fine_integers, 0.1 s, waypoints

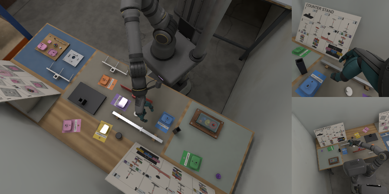R 394 256 934, -17 49 -85, 94 33 0, 27, tips 13 12 104, 13 67 105, 5 37 62. Base. Camera 493 375 1640, -20 -26 -95, -75 66 -2
39441,25602,93440,-15406,-21709,-4328,2676,1267,1222,10414,1254,6662,10502,527,3654,6242,0,0,0

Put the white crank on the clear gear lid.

42994,15925,90889,-15044,-21391,-4574,2718,1212,1178,10420,1250,6668,10498,527,3659,6319,-72,33,0
